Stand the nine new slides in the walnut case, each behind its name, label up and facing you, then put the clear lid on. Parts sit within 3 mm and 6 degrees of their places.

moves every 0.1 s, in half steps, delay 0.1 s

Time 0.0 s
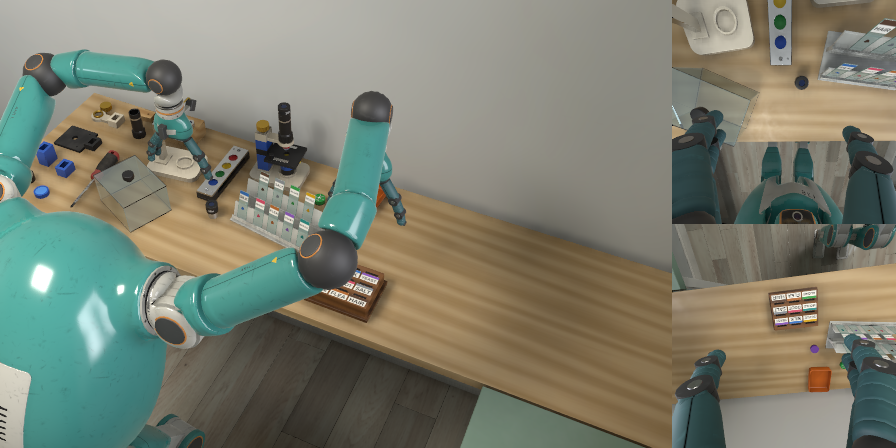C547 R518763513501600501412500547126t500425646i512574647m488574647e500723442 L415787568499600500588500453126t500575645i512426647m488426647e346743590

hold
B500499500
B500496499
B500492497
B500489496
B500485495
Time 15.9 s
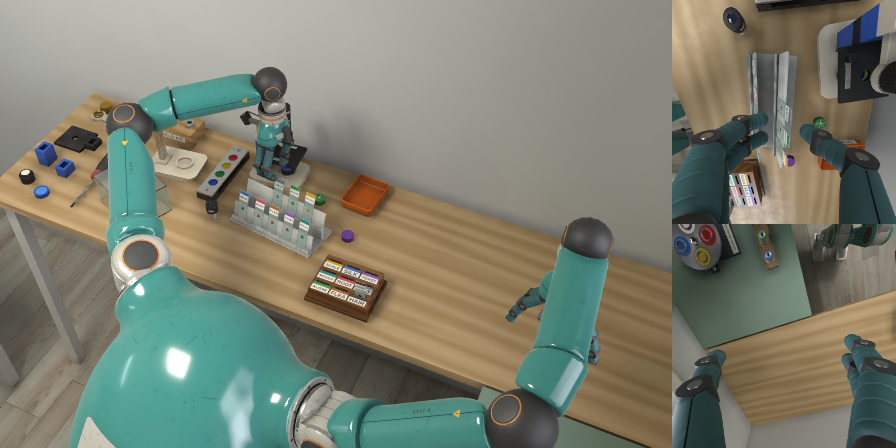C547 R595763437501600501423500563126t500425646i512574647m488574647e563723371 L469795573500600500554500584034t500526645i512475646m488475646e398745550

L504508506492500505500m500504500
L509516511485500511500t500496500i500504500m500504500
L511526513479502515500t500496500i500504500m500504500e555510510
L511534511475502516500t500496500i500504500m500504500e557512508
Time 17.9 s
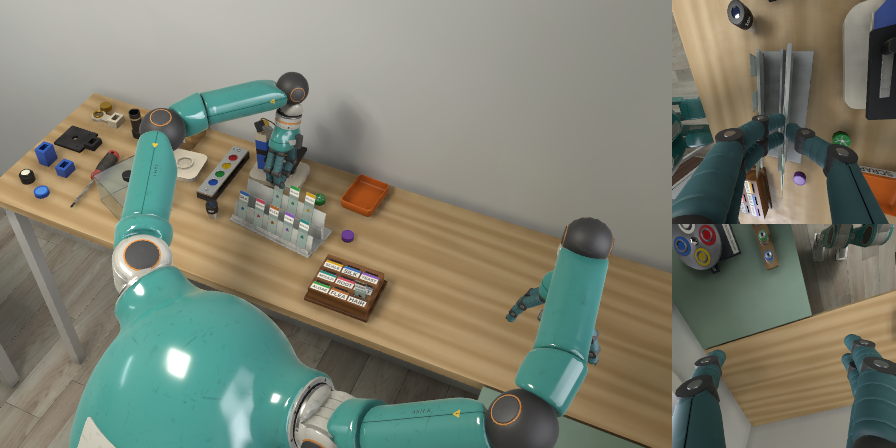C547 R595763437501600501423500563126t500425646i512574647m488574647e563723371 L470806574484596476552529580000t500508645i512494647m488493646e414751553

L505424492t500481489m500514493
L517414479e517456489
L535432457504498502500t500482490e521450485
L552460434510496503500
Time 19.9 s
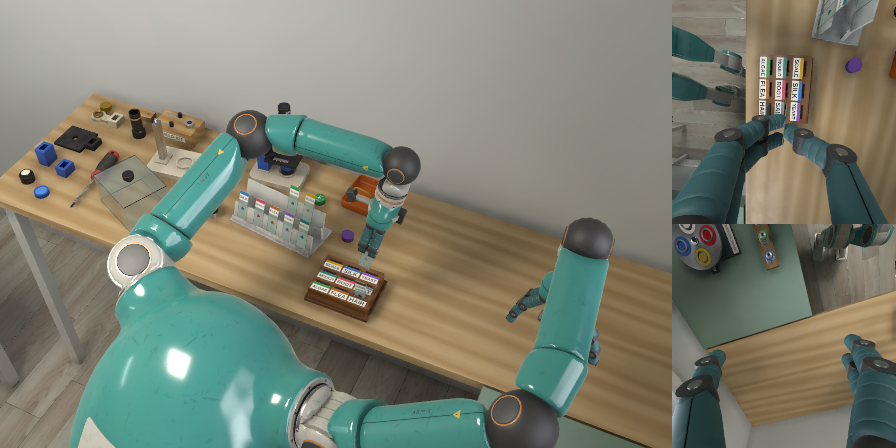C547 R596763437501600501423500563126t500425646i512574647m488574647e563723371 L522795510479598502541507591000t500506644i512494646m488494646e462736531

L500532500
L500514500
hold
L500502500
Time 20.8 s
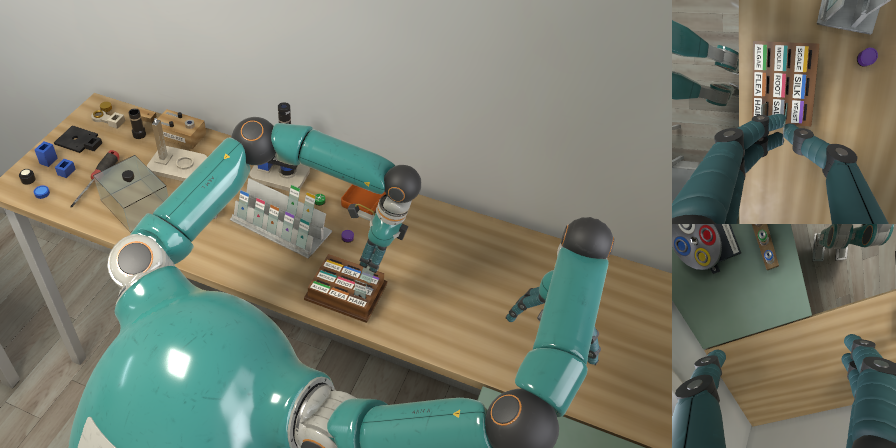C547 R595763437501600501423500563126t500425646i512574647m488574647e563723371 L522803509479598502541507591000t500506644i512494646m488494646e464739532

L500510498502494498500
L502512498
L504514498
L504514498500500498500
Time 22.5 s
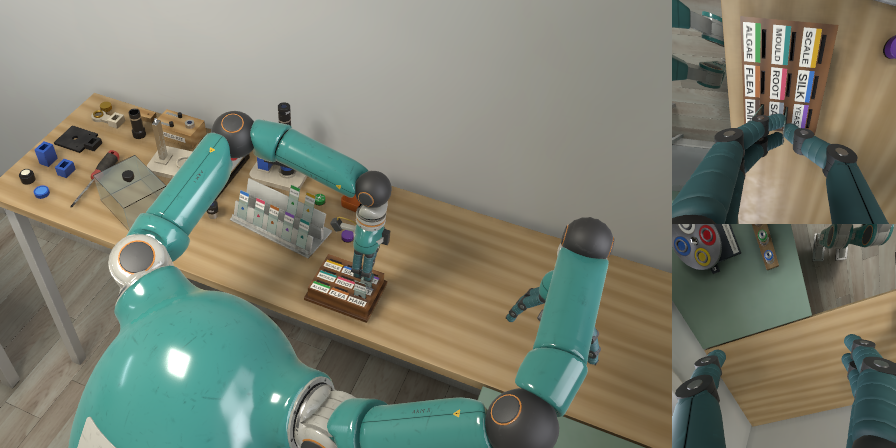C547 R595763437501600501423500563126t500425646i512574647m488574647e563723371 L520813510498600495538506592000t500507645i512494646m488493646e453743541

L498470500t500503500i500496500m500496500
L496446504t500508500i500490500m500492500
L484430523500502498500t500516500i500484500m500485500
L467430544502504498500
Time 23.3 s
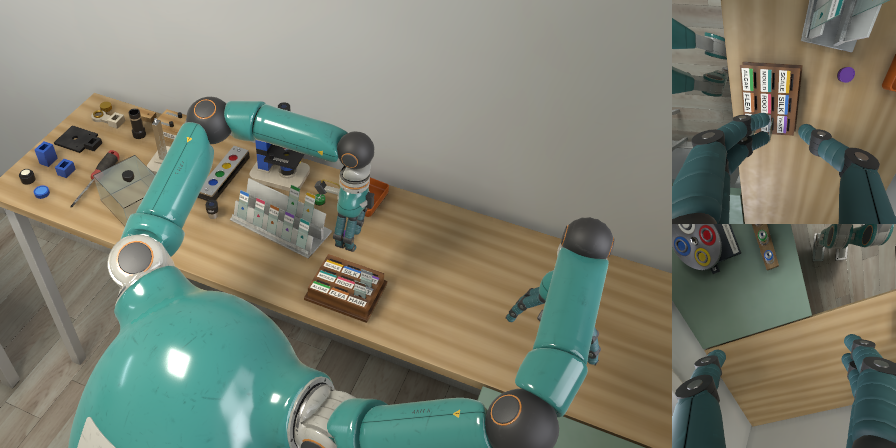C547 R595763437501600501423500563126t500425646i512574647m488574647e563723371 L510796523499600496542504591032t500525645i512476646m488476646e439737545

L436498587502508500500e427504517
L438498586502508500500e429504513
L438496586504508500500e433508511
L438496586504508500500e434508507
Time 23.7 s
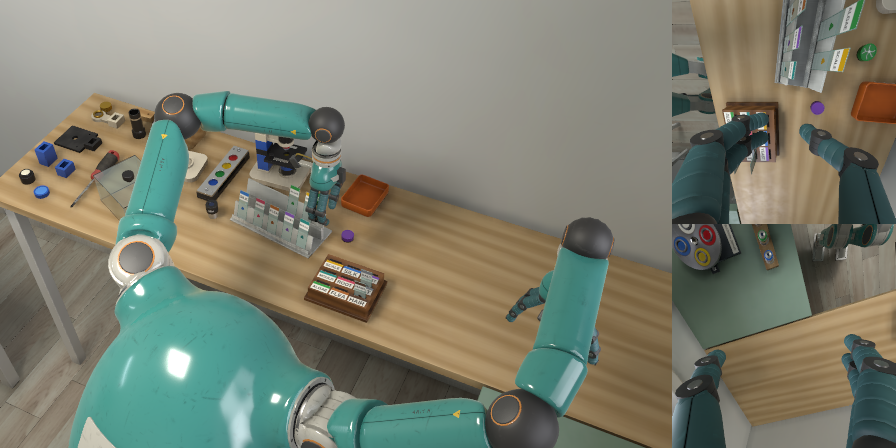C547 R595763437501600501423500563126t500425646i512574647m488574647e563723371 L496796542499600497547503588034t500526646i512475646m488475647e422738549

L438498586502508500500
L440498582502508500500
L452496565502506500500
L467498546502504500500
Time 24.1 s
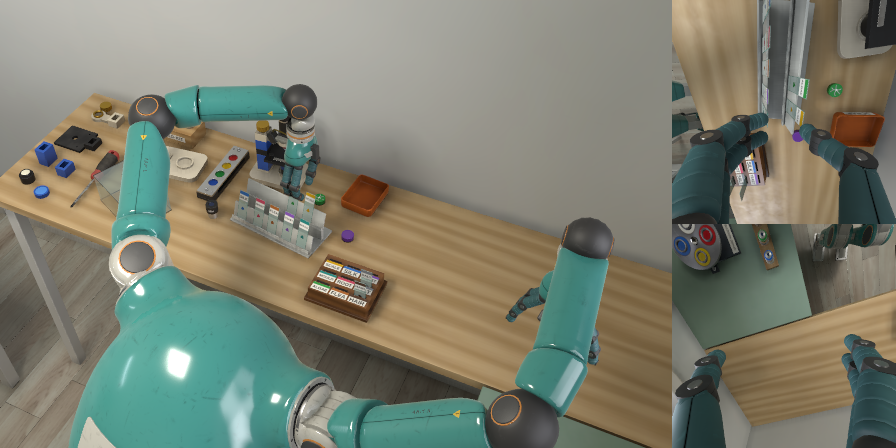C547 R595763437501600501423500563126t500425646i512574647m488574647e563723371 L483795560500600499553501585034t500526646i512475646m488475647e409740550

L482498527502502500500
L491500513502502500500
hold
hold
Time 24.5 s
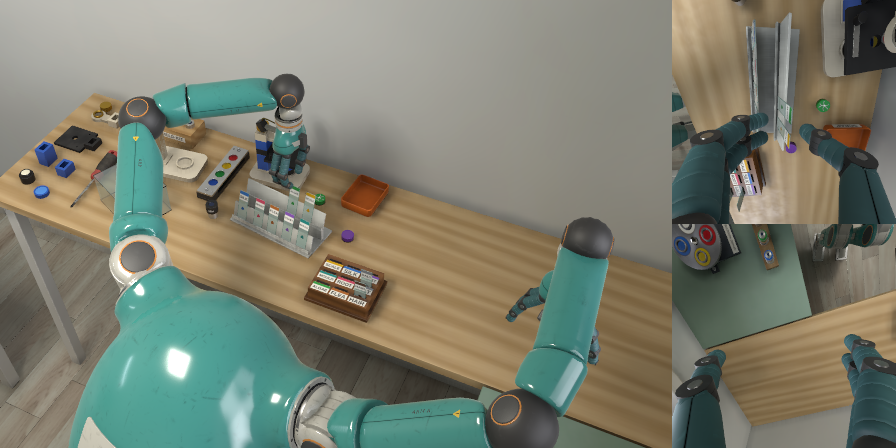C547 R595763437501600501423500563126t500425646i512574647m488574647e563723371 L478795567500600500555500584034t500526646i512475646m488475647e405741550

hold
hold
hold
L502500498
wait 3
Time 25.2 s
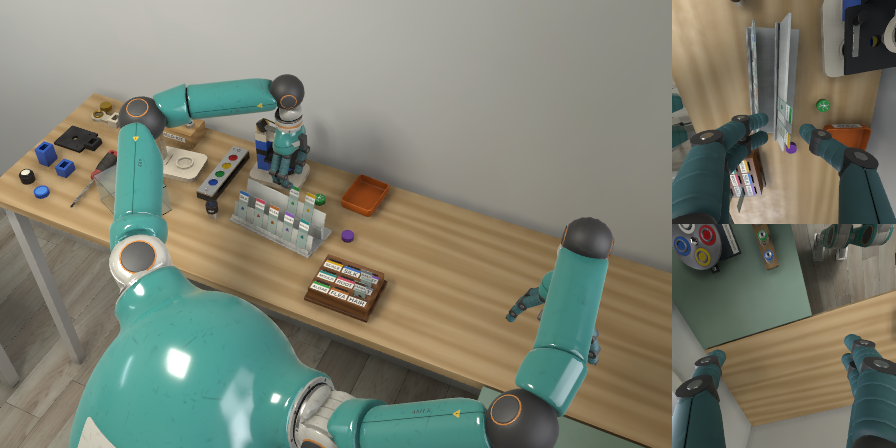C547 R595763437501600501423500563126t500425646i512574647m488574647e563723371 L478795566500600500555500584034t500526646i512475646m488475647e405741550

L504508506490500507500t500494500i500504501m500506500
L511518513481500513500
L513528515475500516500t500494500i500505500m500506500
L511534513473500518500t500494500i500506500m500506500
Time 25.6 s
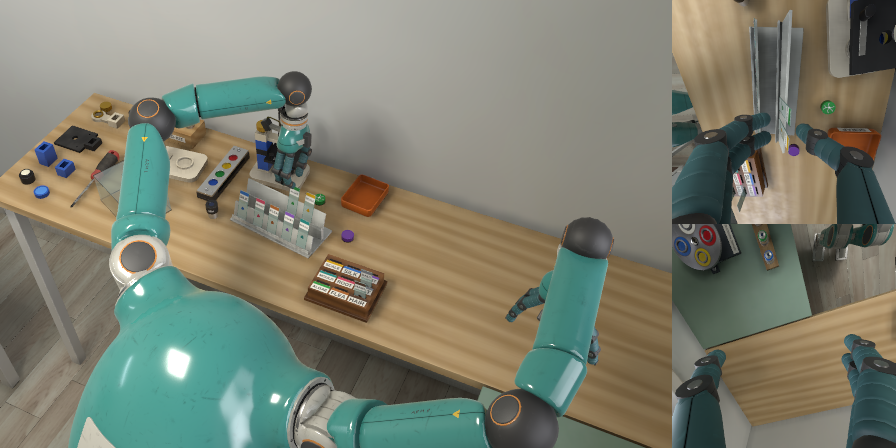C547 R595763437501600501423500563126t500425646i512574647m488574647e563723371 L480797568494599491554511583025t500521646i512478647m488479647e410742551

L507536508475500518500t500494500i500506500m500506500
L502536502479500515500t500494500i500506500m500506500
L500530498487500509500t500494500i500506500m500506500
L498522496t500494500i500506500m500506500
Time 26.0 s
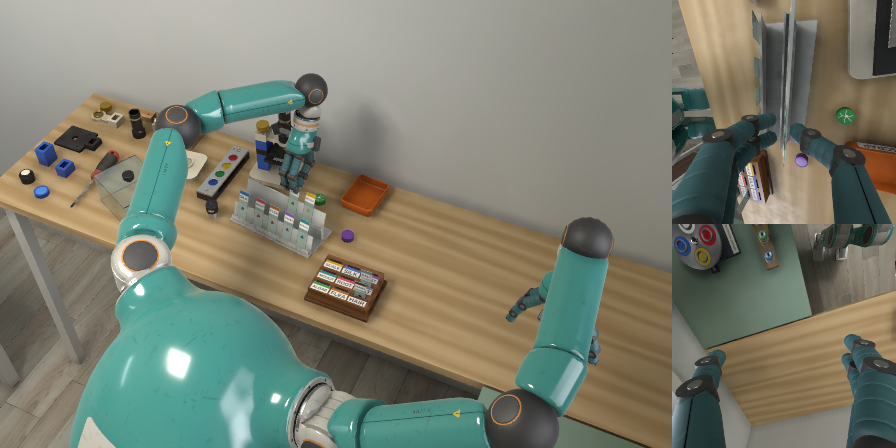C547 R595763437501600501423500563126t500425646i512574647m488574647e563723371 L480805569483595474552532580012t500514646i512484647m488486647e422748552

L498512498t500494500i500506500m500506500
Lt500494500i500506500m500506500
Lt500495500i500506500m500506500
Lt500499499i500502499m500502499
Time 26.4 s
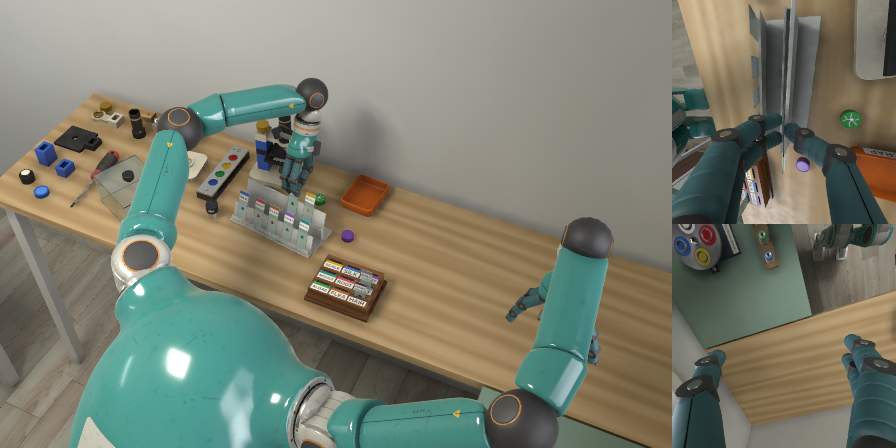C547 R595763437501600501423500563126t500425646i512574647m488574647e563723371 L480807568482595473552532579000t500508646i512491647m488492647e423749552

Lt500496498i500503498m500503498
Lt500493496i500505497m500505497
L500496500t500489494i500508496m500508496
L500474500t500483491i500512494m500513494
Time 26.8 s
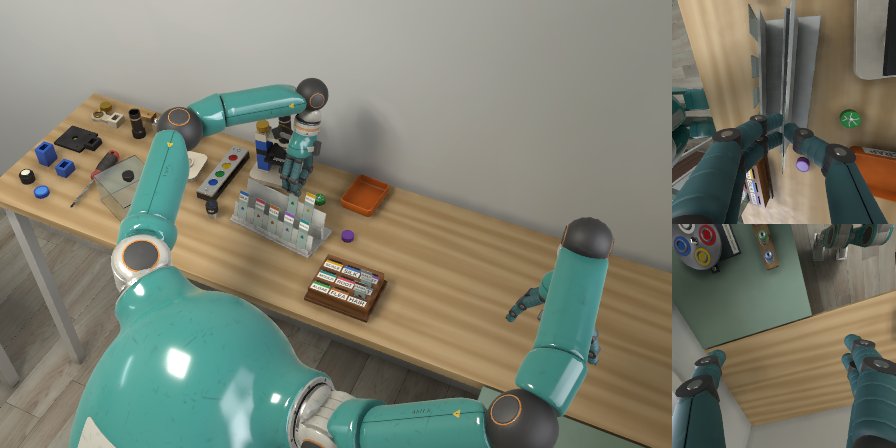C547 R595763437501600501423500563126t500425646i512574647m488574647e563723371 L480807568482595473552532579000t500507645i512492646m488493647e423749552

L500448498t500481489i500515493m500516492
L503426490t500481489e503464490
L506416478e507456487
L515432449508496501500
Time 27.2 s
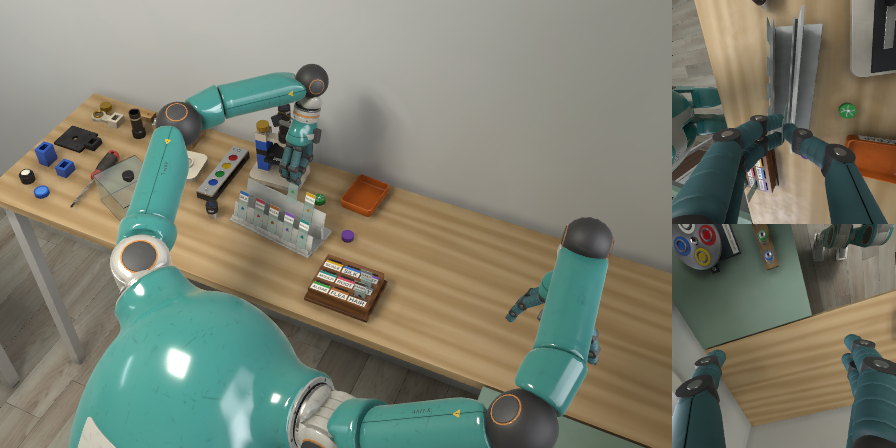C547 R595763437501600501423500563126t500425646i512574647m488574647e563723371 L481795567483595473552532579000t500506644i512493646m488493646e423745551

L525458422514494503500
L530482406516494503500
L531494402514494501500
L531502402514494501500
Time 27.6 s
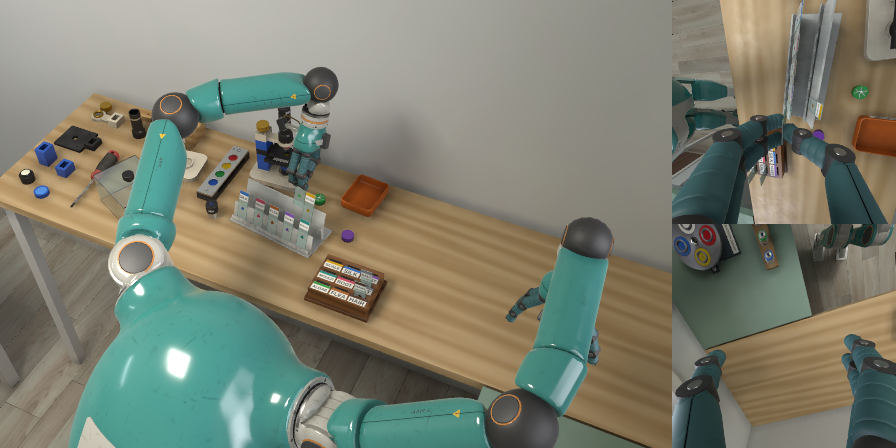C547 R595763437501600501423500563126t500425646i512574647m488574647e563723371 L486787551482597482548524584000t500506644i512493646m488493646e423737549

L531502404514494501500
L533500401514494503500
L533500401514494503500e547470477
L531504402514494501500
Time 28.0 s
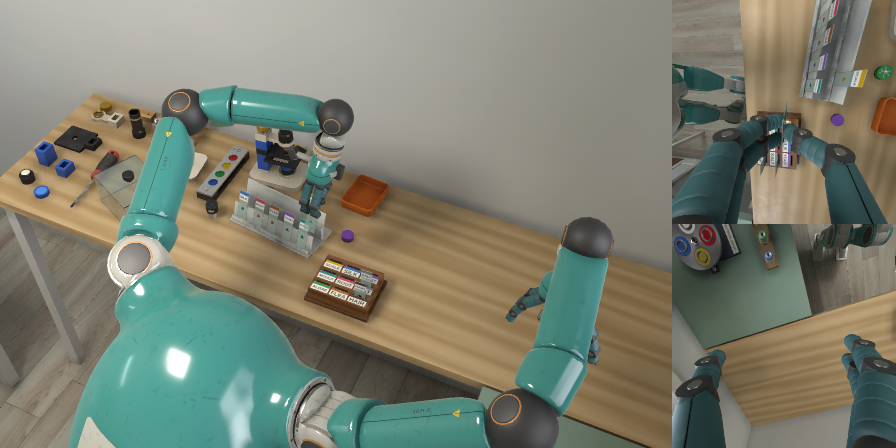C547 R595763437501600501423500563126t500425646i512574647m488574647e563723371 L493787530481598493544515588000t500506644i512493646m488493646e429733546

L530514406514494501500
L523542428510496501500
L517566453506498500500
L507568479502498500500
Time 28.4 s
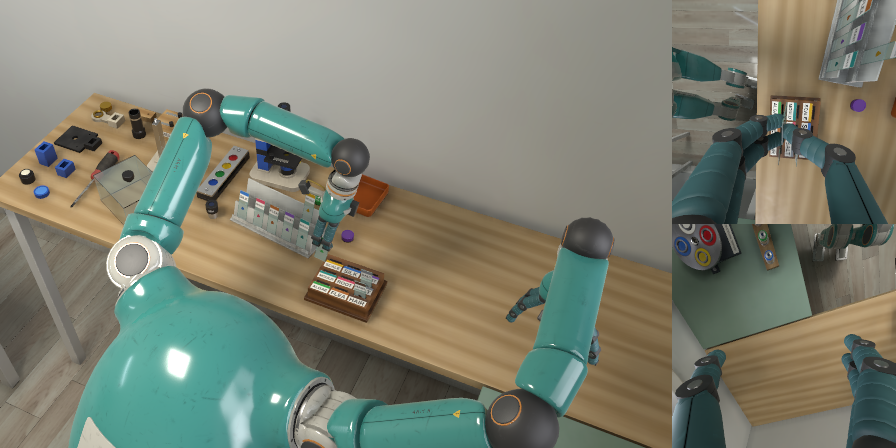C547 R596763437501600501423500563126t500425646i512574647m488574647e563723371 L498793513480598502541507591000t500506644i512493646m488493646e440729541

L502552494
L500530500
L500514500
hold
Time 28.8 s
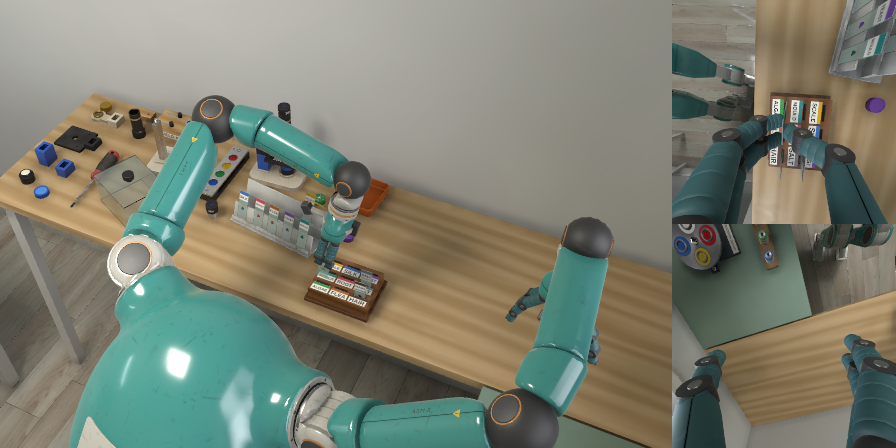C547 R595763437501600501423500563126t500425646i512574647m488574647e563723371 L499803511480598502541507591000t500506644i512493646m488494646e444734542

hold
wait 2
L504504498498502500500
L506510496498504502500
L504512496
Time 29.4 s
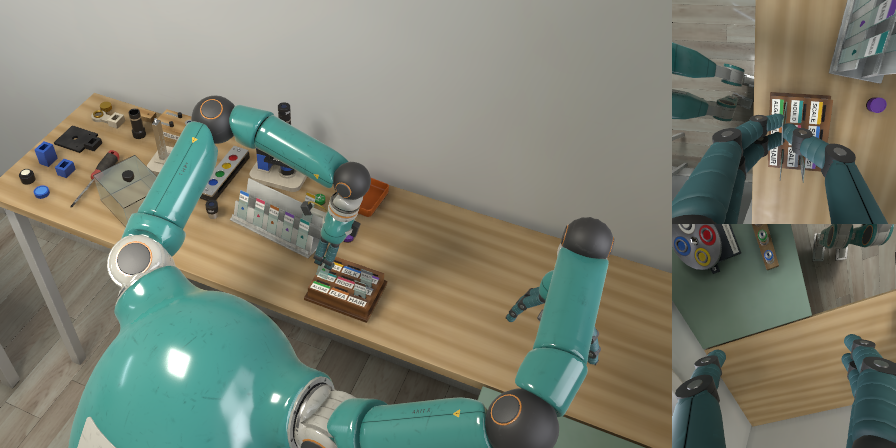C547 R595763437501600501423500563126t500425646i512574647m488574647e563723371 L499803511480598501541507591000t500506644i512493646m488494646e444734542

L504512498500502500500
L504512498
L504514498498500498500
L494516502493500486500
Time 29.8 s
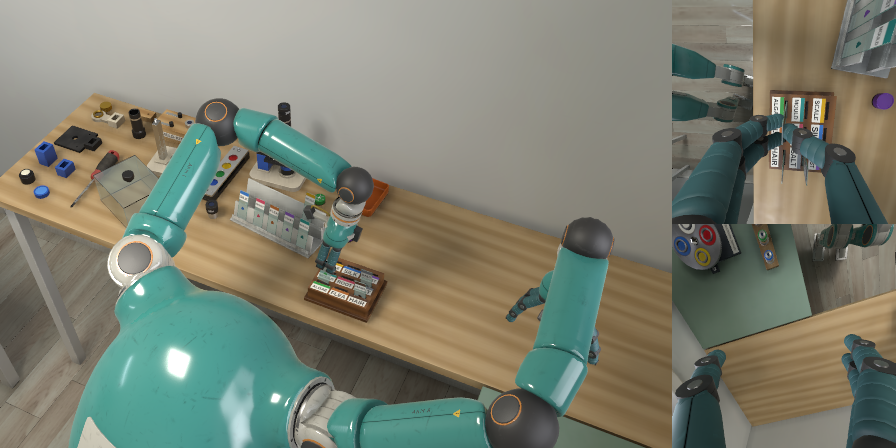C547 R595763437501600501423500563126t500425646i512574647m488574647e563723371 L500806510479598501543508590000t500506644i512493646m488494646e446736542

L483518509488500475500
L479520511488500475500
L484522507493500482500
L494516502495500490500
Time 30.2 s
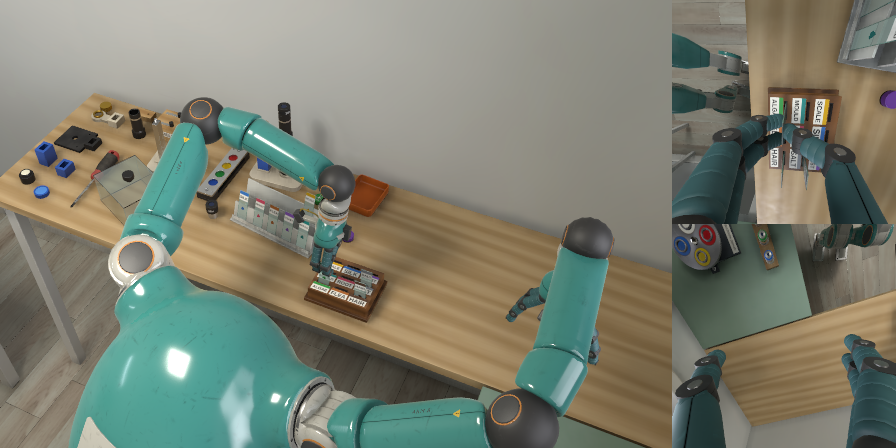C547 R595763437501600501423500563126t500425646i512574647m488574647e563723371 L498810511493600495544508590000t500506644i512493646m488493646e436739547

L500510500
L500504500500500500500
hold
hold
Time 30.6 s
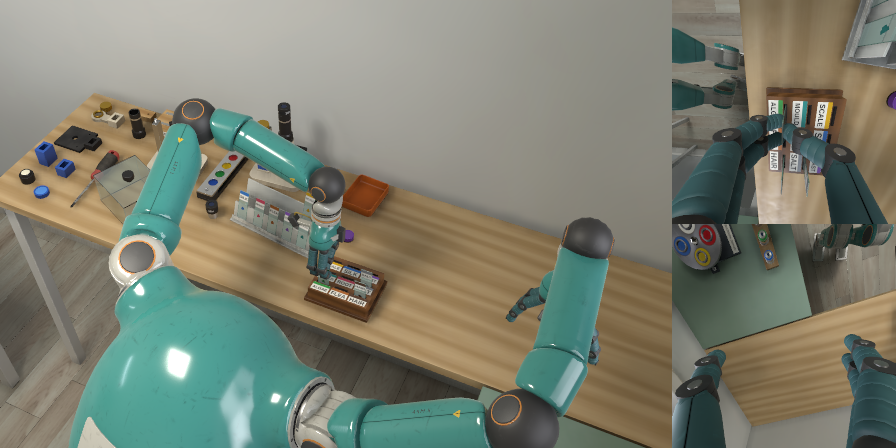C547 R595763437501600501423500563126t500425646i512574647m488574647e563723371 L497812511497600493544508589000t500506644i512493646m488494646e433741548

hold
L500502500t500491495i500507497m500509496
L500504500t500499500i500501500m500501500
L500502500t500501500i500499500m500498500
L500492500t500502500i500497500m500497500e500490496
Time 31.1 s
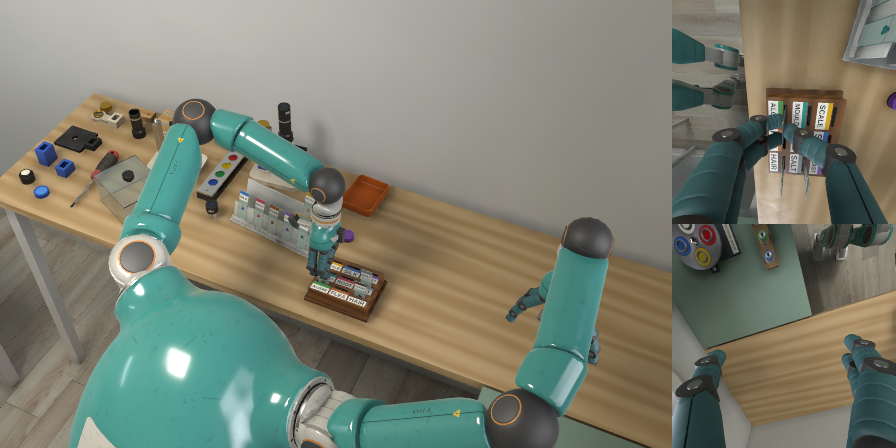C547 R595763437501600501423500563126t500425646i512574647m488574647e563723371 L497813511497600493544508589000t500507645i512492646m488493647e433741548

L500468502t500503499i500496499m500496499e495476492
L498444506t500509500i500492500m500492500e487472493
L494428530502502500500t500517500i500484500m500484500
L488432559502504500500t500515501i500487501
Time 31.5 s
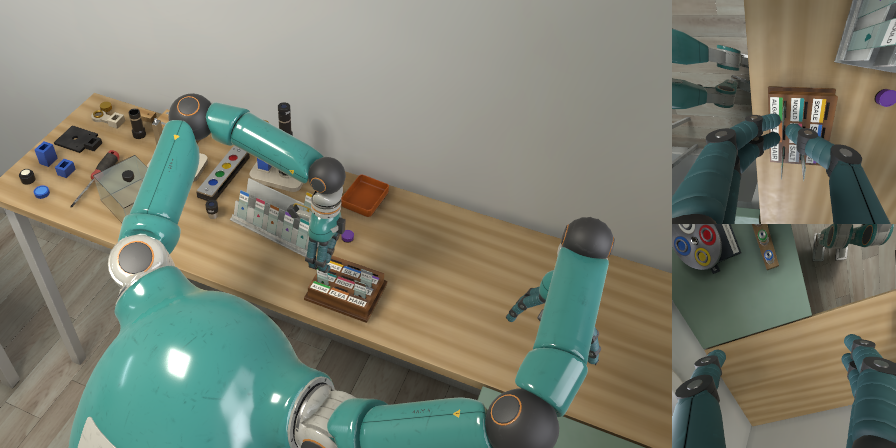C547 R595763437501600501423500563126t500425646i512574647m488574647e563723371 L497804513497600494544507589009t500513645i512486646m488487646e432737547

L484454585504506498500
L481480602504506498500t500504500m500496500
L479492608504508498500t500502500
L479494610504508498500
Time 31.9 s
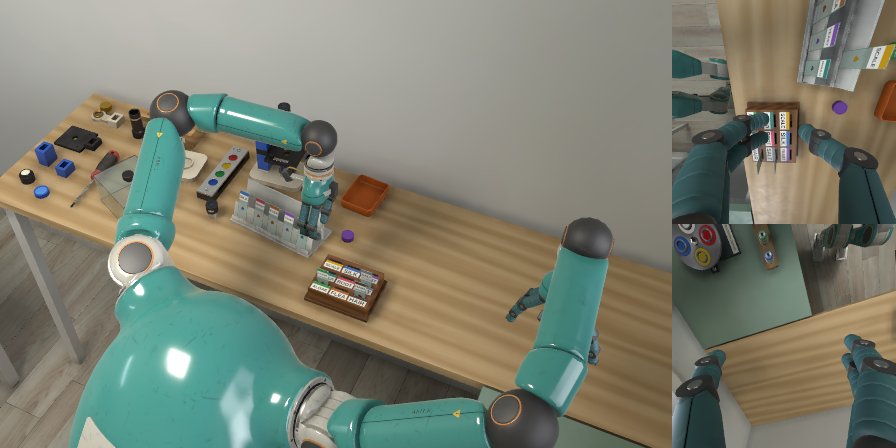C547 R595763437501600501423500563126t500425646i512574647m488574647e563723371 L493796531498600496548505588033t500525645i512476647m488475646e422736548

L479496608506508498500
L481496604506506498500e474508504
L484496583504506498500e484502501
L488498561504504500500
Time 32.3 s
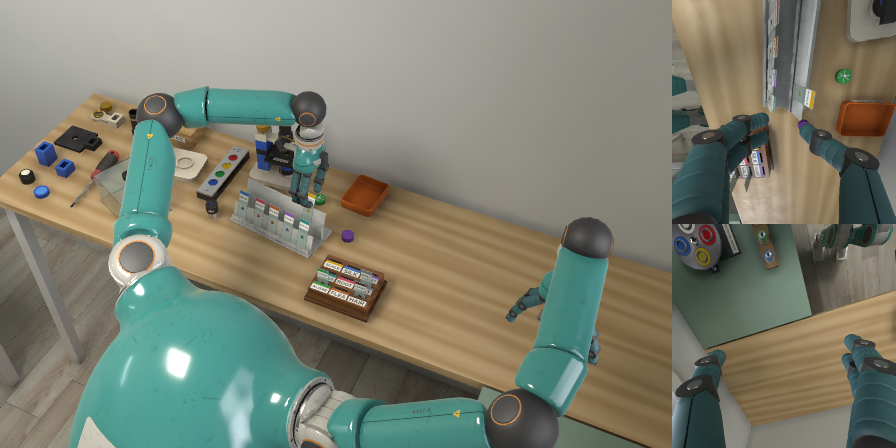C547 R595763437501600501423500563126t500425646i512574647m488574647e563723371 L489795554500600498553501585033t500526645i512476647m488475646e415739550

L494500534
L499500514502502500500
hold
hold
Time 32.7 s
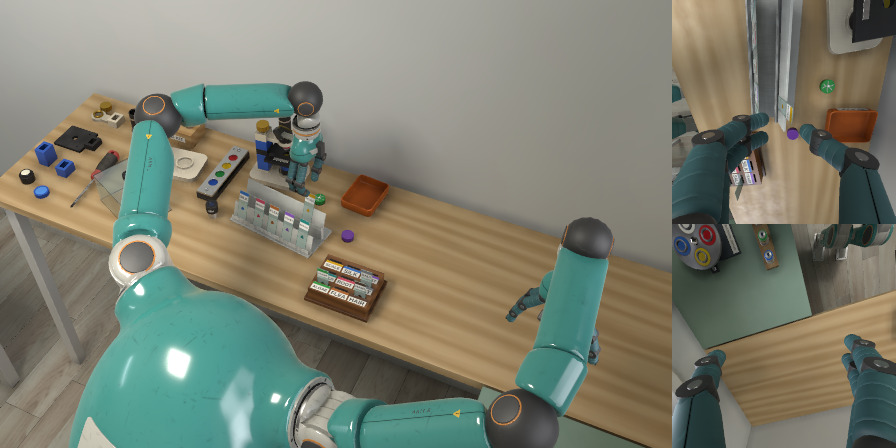C547 R595763437501600501423500563126t500425646i512574647m488574647e563723371 L488795560500600500554500584033t500526645i512476647m488475646e414739550

hold
L504508506492500507500t500495500i500505500m500505500
L509518513483500511500
L511528517475500516500i500505500
L509534515473500518500t500495500i500505500m500505500
